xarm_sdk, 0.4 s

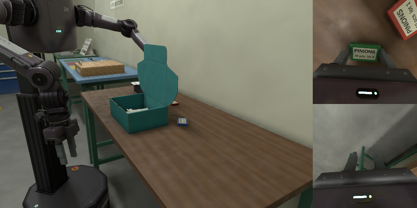R 426 -434 43, 14 -5 -99, 0 100 -5, 40. L 547 245 15, 0 -3 -100, 99 -11 0, 75. Base. Camera 876 -947 446, -25 91 -33, 96 27 0
right.set_servo_cartesian([426.4, -434.2, 43.2, -177.0, 7.8, -179.5])
right.set_gripper_position(306)
left.set_servo_cartesian([546.8, 244.7, 15.4, 180.0, 1.6, 83.8])
left.set_gripper_position(578)
base.move(0.0, 0.0, 0.0)

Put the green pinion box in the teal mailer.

right.set_servo_cartesian([426.7, -434.2, 43.0, -177.0, 7.7, -179.5])
left.set_servo_cartesian([547.0, 252.1, 27.6, 180.0, 1.6, 83.9])
left.set_gripper_position(554)
base.move(0.0, -0.1, 0.0)
